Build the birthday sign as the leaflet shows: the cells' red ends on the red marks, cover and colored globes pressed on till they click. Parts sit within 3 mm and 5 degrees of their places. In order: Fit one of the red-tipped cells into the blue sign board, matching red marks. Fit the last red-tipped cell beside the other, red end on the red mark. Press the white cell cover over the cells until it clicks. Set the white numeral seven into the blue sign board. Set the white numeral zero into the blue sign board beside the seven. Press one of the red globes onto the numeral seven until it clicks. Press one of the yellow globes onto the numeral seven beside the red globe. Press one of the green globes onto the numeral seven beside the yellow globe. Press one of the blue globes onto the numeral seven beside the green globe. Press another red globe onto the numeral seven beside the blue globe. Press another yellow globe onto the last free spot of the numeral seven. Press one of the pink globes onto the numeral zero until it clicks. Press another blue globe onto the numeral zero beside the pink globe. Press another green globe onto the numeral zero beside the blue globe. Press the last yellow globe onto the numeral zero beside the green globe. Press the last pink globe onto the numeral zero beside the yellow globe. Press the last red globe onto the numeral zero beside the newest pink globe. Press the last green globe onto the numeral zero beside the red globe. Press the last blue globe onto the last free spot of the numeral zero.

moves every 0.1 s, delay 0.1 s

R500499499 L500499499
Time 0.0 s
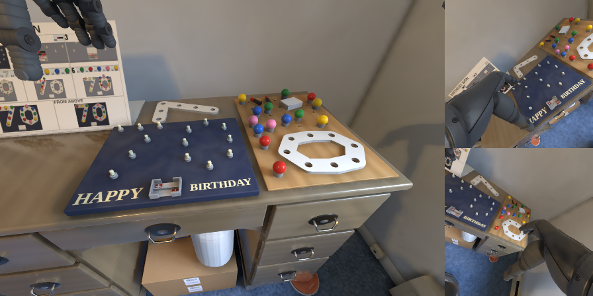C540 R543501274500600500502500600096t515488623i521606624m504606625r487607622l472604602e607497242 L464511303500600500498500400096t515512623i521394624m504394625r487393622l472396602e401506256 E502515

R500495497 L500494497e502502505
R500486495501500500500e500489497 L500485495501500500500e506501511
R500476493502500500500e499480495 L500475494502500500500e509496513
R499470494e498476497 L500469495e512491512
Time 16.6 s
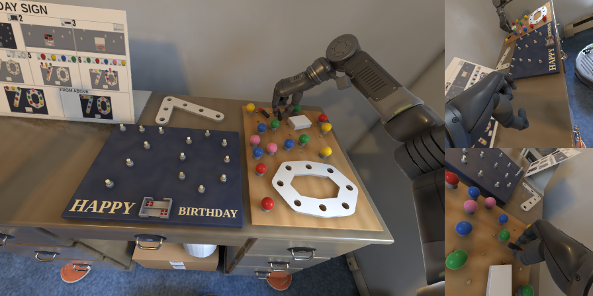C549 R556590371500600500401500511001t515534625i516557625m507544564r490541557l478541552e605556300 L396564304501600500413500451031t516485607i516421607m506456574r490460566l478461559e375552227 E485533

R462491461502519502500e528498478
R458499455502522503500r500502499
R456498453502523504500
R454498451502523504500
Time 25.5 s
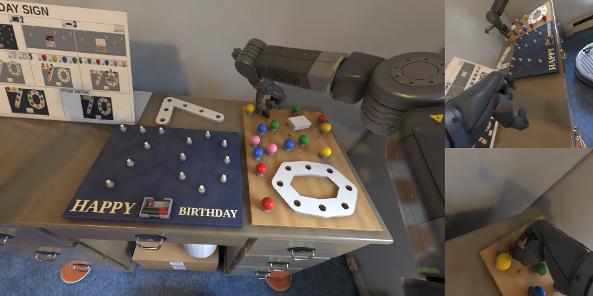C549 R546598382500600500588500547005t515533625i515562625m506543574r490540566l479539560e574534310 L396565304500600500413500451031t516485607i516421607m506456574r490460566l478461559e375552227 E485533

Rt500506499
Rt500506498i500495499l500500499
Rt501512496i502489496m500500497r500500497l500500498
Rt502516494i503484494l501500497
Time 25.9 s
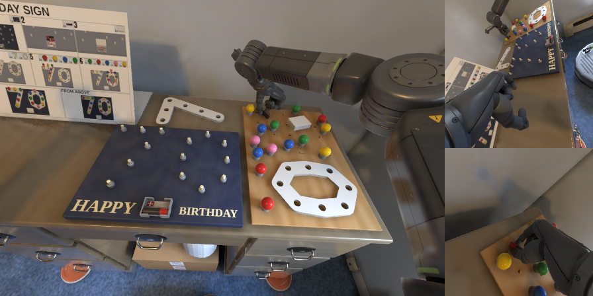C549 R546598383500600500588500547002t515535625i515561626m506543574r490540566l479539560e574534310 L396565304500600500413500451031t516485607i516421607m506456574r490460566l478461559e375552228 E485533

Rm500500497r500500497
Rt501517494m500500497r500500497l501501497
Rm501500497r500500497
R501500499m501500497r500500497l500500498
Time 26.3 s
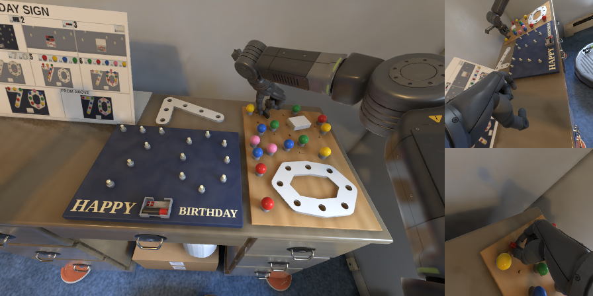C549 R546598382500600500588500547000t515536624i516559625m506544570r490540562l479539556e574534310 L396565304500600500413500451031t516485607i516421607m506456574r490460566l478461559e375552228 E485533

R501492499m500500497r500500497l500500498
R500482497
R493469489499497501500t502516494i502485494m500500497r500501498l500501498
R484464478497493502500e506479493
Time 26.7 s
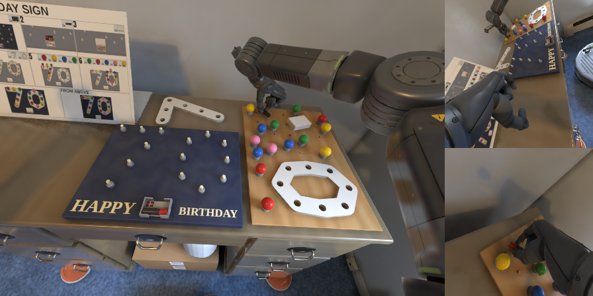C549 R546595382500600500588500547000t514536624i516559625m506544567r490540559l479540553e574533310 L396565304500600500413500451031t516485607i516421607m506456574r490460566l478461559e375552227 E485533

R472473464496487503500m500500497r500501498e508479493
R463487453494484503500m500501498r500501499l500501499e508484493
R459497449493482504500e507491495
R458499448493482504500m500501499r499501499l500501499e502493497
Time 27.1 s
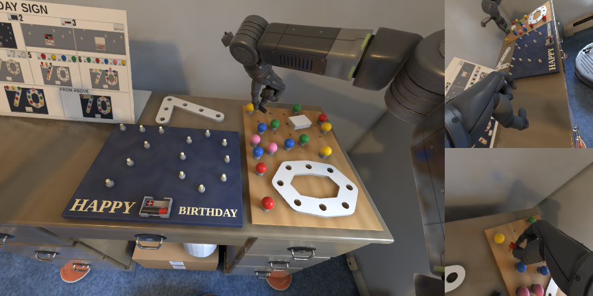C549 R535585369498600495580505560000t514536624i516559625m507544564r490541557l479541552e578525307 L396564304500600500413500451031t516485607i516421607m506456574r490460566l478461559e375552227 E485533

R458500447493482504500e498495499
R457500447493482505500e492496501
R457499448493482505500t503516495r500502499e490497502
R456500447493481505500e486498503
